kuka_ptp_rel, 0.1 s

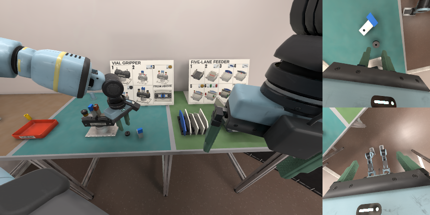R joints 132 21 -63 114 -66 113 -79, 359 -67 1085, 0 0 -100, 0 -100 0, 110. L joints -12 133 29 112 112 -60 123, 476 327 891, 0 0 -100, -99 16 0, 31. Torso joints 356. Base. Camera 212 32 1270, 74 30 -61, 37 -93 0

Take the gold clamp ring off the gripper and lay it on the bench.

L: PTP_REL {A1 1.99, A2 -1.31, A3 1.12, A4 -0.77, A5 1.00, A6 -3.34, A7 -7.48}
